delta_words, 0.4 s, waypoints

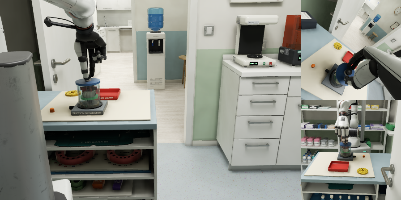R -258 230 1021, 0 100 -1, -4 1 100, 36, tips 22 37 176, 34 95 178, 9 94 178, -14 58 94, -30 56 85. Base. Camera 397, 0 32 95, 100 1 0

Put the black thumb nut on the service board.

R right 0 tipaway 0 close 11t499505500i500492500m500492500l500500500 B500500500
